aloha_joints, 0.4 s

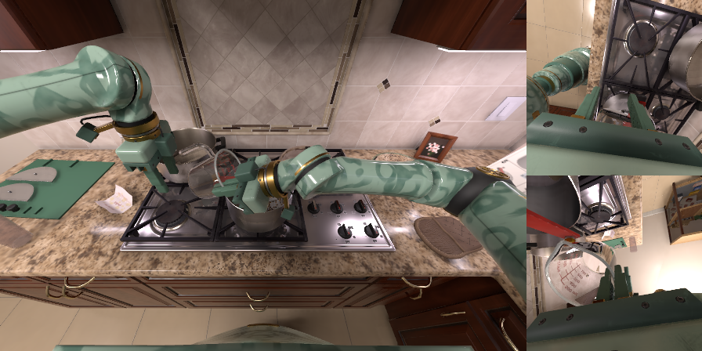R joints 75 29 -81 125 65 -47 35, 367 97 295, 22 86 -46, -98 21 -8, 4. L joints 102 52 -88 115 139 -118 13, 400 225 297, 0 0 -100, 100 -2 0, 50. Torso joints 464. Base. Head 0 45. Camera 113 0 594, 71 0 -71, 0 -100 0
[1.781, 0.903, -1.539, 2.011, 2.432, -2.066, 0.228, 0.45, 1.307, 0.511, -1.410, 2.183, 1.135, -0.818, 0.611, 0.03, 0.464, 0.000, 0.000, 0.000, 0.001, 0.785]

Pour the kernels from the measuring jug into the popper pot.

[1.781, 0.904, -1.539, 2.012, 2.432, -2.065, 0.228, 0.45, 1.746, 0.247, -1.531, 2.027, 1.718, -1.258, 0.770, 0.00, 0.464, 0.000, 0.000, 0.000, 0.002, 0.785]
